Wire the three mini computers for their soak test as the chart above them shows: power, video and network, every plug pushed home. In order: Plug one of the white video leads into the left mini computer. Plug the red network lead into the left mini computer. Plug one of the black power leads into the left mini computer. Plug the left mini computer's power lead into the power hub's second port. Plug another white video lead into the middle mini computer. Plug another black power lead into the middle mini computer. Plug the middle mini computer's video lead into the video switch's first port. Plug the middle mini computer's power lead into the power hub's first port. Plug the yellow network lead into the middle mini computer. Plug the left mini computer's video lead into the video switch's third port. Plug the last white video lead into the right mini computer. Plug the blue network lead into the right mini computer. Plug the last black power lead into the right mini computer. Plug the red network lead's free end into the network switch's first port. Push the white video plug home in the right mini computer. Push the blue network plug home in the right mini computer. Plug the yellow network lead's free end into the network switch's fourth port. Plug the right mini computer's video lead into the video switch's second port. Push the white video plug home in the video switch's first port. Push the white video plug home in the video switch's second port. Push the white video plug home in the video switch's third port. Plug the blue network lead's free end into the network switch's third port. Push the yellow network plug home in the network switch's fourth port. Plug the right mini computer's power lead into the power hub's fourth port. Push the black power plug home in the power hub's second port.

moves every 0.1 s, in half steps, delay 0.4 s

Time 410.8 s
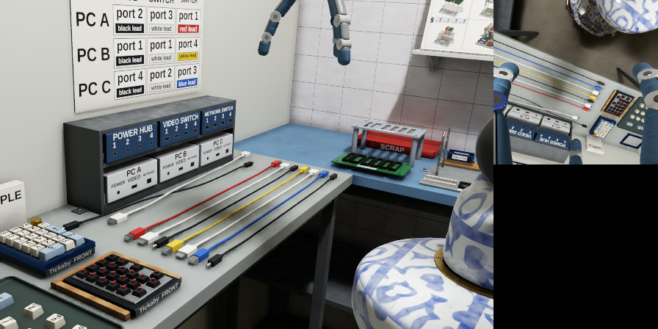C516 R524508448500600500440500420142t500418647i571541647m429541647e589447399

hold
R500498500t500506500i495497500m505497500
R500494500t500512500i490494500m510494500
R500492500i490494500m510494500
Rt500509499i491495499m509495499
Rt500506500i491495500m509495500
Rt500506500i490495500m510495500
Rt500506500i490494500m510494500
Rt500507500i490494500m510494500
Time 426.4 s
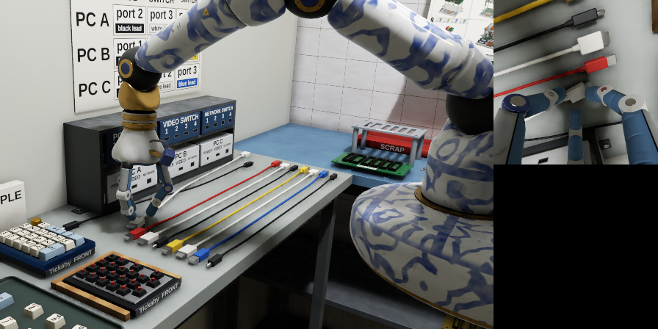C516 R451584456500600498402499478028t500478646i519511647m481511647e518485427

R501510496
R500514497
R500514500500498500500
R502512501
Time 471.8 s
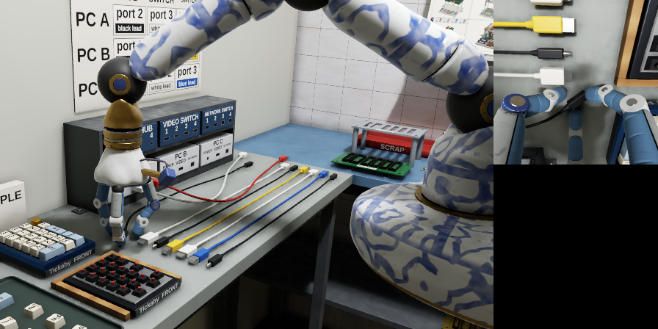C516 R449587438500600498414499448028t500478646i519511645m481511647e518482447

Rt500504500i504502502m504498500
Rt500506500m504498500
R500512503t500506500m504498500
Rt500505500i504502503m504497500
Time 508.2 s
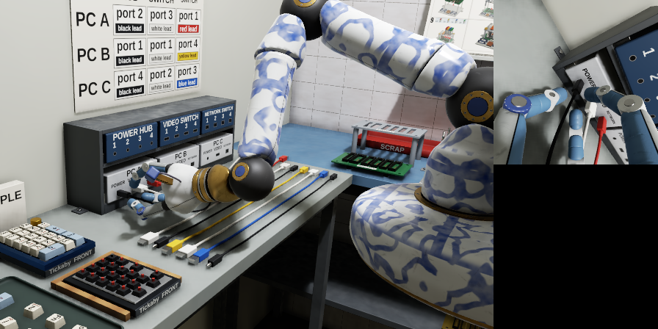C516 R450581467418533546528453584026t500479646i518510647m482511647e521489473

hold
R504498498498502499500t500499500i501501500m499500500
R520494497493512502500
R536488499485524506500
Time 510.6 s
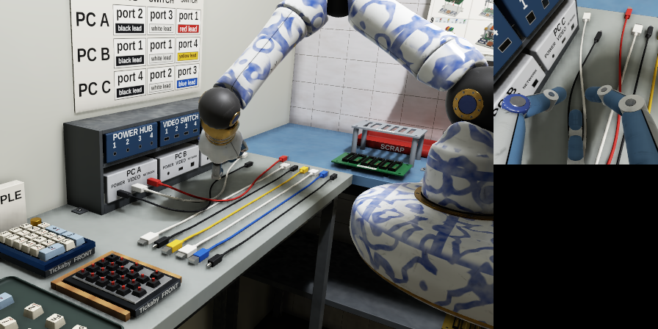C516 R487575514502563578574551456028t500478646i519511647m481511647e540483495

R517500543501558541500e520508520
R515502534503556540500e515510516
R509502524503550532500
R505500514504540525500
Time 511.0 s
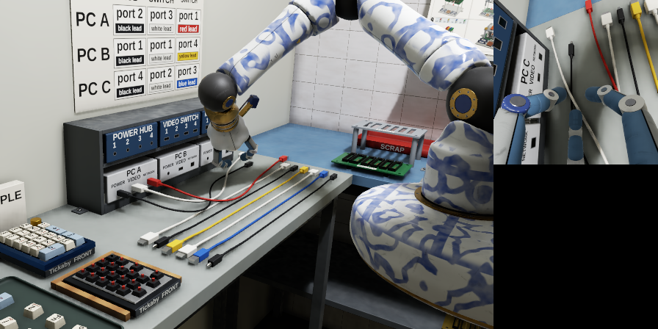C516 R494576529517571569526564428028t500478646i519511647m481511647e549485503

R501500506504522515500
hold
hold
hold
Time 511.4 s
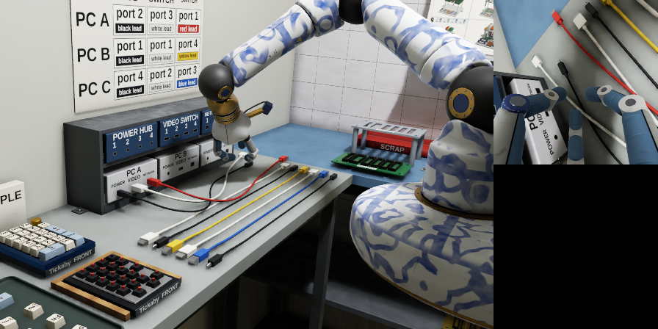C516 R497576535523575562480566428028t500478646i519511647m481511647e551487505

R500508513500500500500
R501516526
R500522533500502500500
R502522531
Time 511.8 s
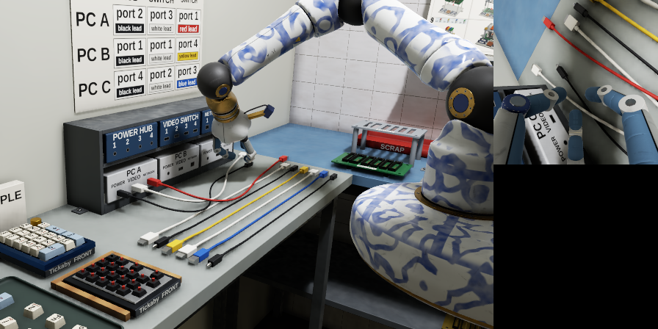C516 R497576535524575561473566430028t500478646i519511647m481511647e551487505

R502522531
R500522530500500500500
R500522520
R501522508
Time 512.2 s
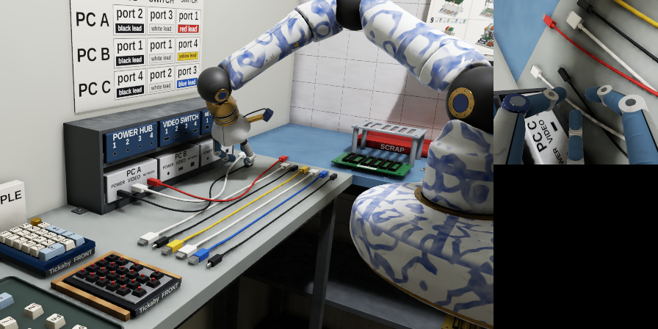C516 R497580541524575561472566430028t500478646i519511647m481511647e551489507

R502518501
R500514500
R498510499
hold
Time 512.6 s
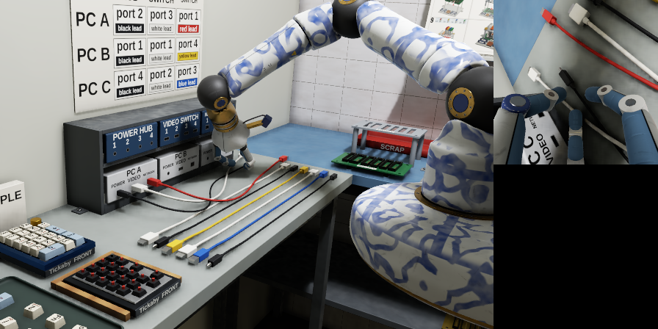C516 R497585546525575561472566430028t500478646i519511647m481511647e550493508

Rm500503500
Rm499503501
R503502500m499504501
R512500494
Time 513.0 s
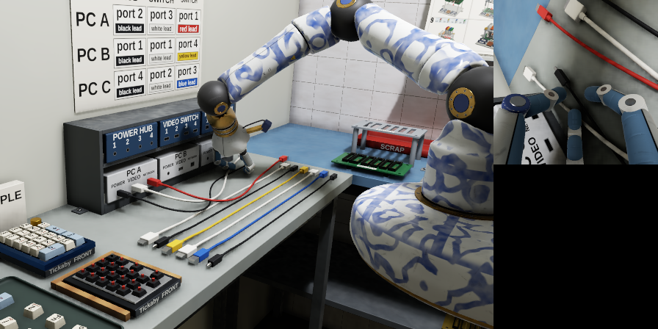C516 R497587545524575561472566430026t500478646i519510646m482509646e549495509

R522496487i500502500m499505501e518490506
R528496483m500505501
R526498485
R516500492
R507500498496502499500
R504494508481506506500i500499500
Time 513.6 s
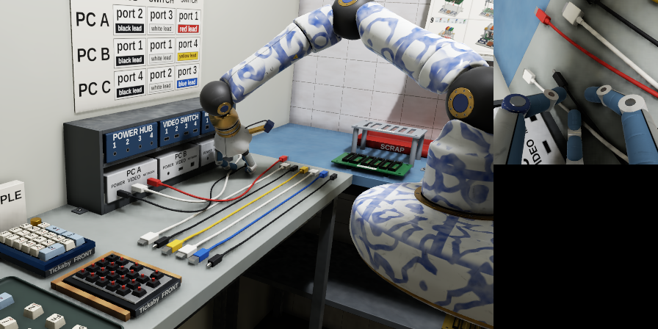C516 R500586544524575561472566430028t500478646i519511646m480510646e552493509

R506488515465508513500m501502500
R509484522457510520500
R508486526456510522500m500499500
R510490530456510522500m500498499
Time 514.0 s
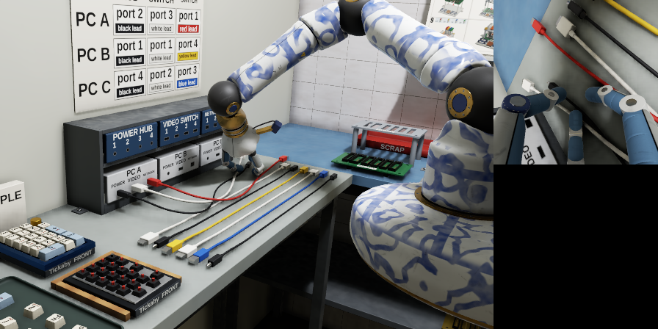C516 R502586542524576561472565430029t500478646i519512646m480512647e553492510

R512494534456508522500e565536534
R512500534456508522500
R512502534459508521500m500499500
R508502523474506515500
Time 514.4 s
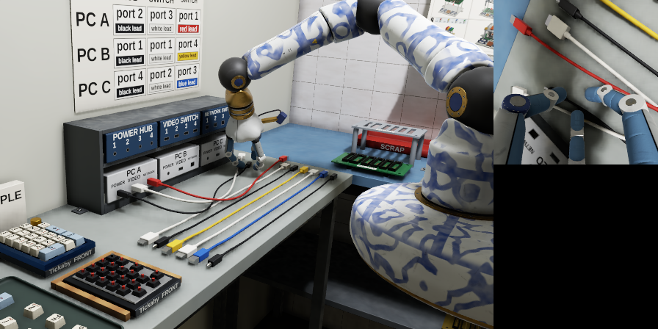C516 R504584546516593533459536416029t500478646i519511646m481513647e569492516

hold
hold
hold
R500500497512494497500
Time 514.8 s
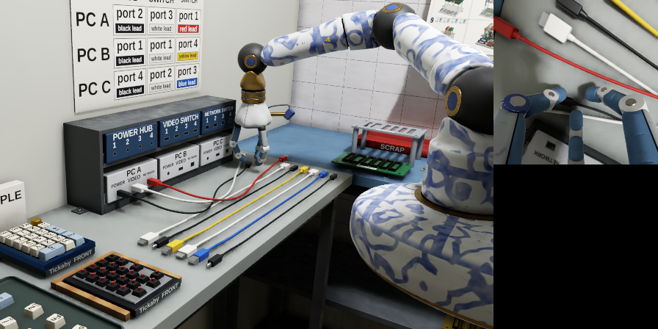C516 R506584552502600503451504413028t500478646i519511646m481511646e578501521

R495498494524488491500
R493498492531486488500
R492498491531486488500
R495498494531486489500
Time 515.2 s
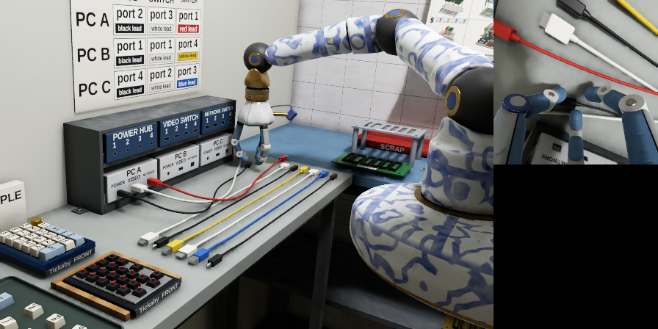C516 R506584553501600502451502413028t500478646i519511646m481511646e578500521

R493498492531486488500
R493500492531486488500e474482485
R493500492530486490500
R495500494530486487500
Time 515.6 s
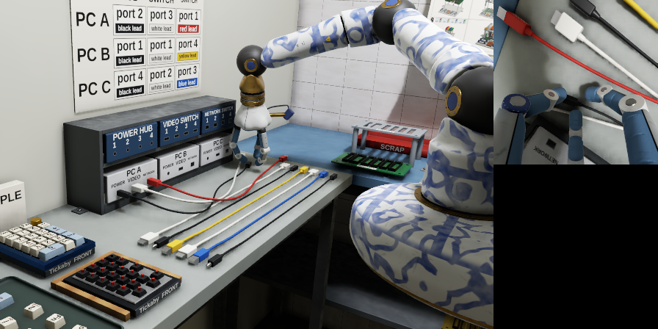C516 R505584552508597524461525411028t500478646i519511646m481511646e573493518

R493498492530486487500
R484498485531484488500
R479500482530486490500
R484506485518492493500
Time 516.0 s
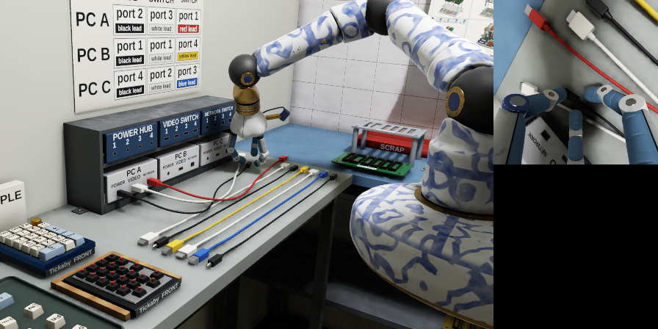C516 R504583551511590543471544415028t500478646i519511646m481511646e569490516

R494516495
R502516501
R503512500
R510506497
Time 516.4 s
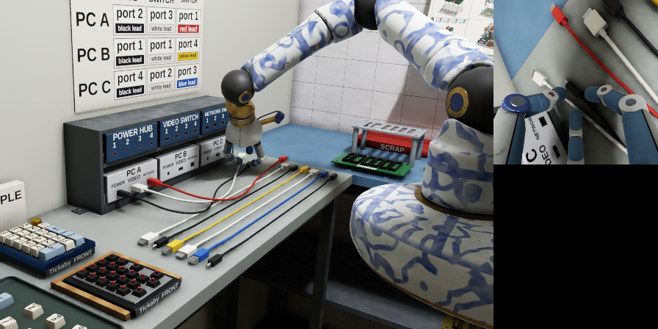C516 R500583548512576564485565425028t500478646i519511646m481511646e558489511

R518504496
R522502497
R522502494m501503501
R522500494m501504501
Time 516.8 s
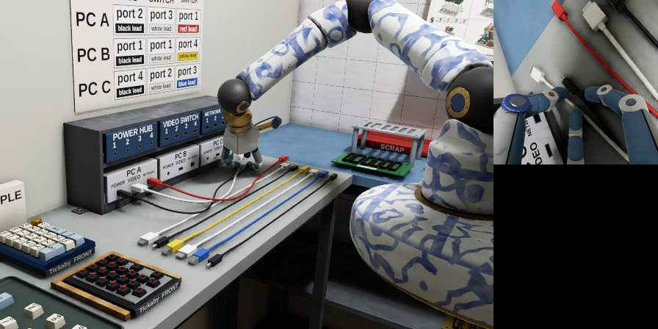C516 R500586548513576564485565426027t500478646i519511646m481509646e558490511

R521500496
R514502498m502505501
R507500500497500500500
R502494507480502503500m502506500e529500512
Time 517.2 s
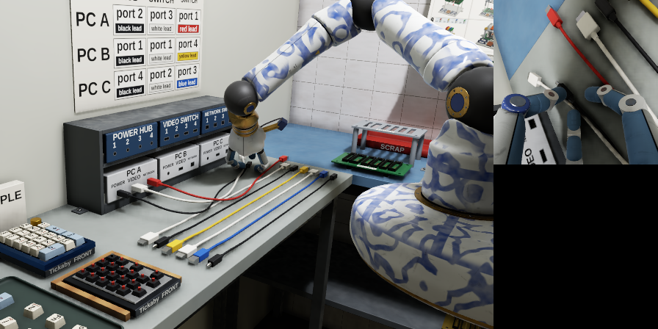C516 R504586547512576564485565426027t500478646i519511646m480508646e560489511

R502488511464504505500m502506500
R500486517454504508500
R496488519452502511500m500500501
R496492522452504511500m499497500
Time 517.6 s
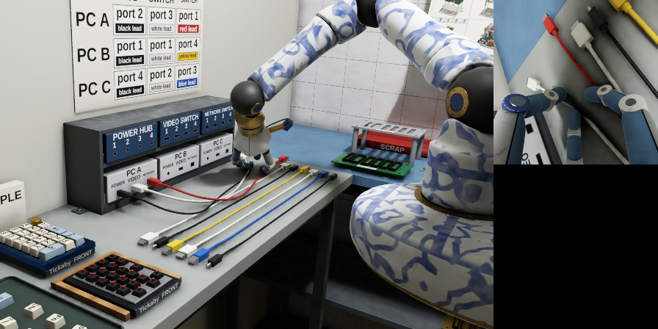C516 R507586547512576564485565425027t500478646i519511646m480509647e562487511

R496494525453504512500
R496498525453504512500e528558529
R495502524456502512500
R496504515471502508500
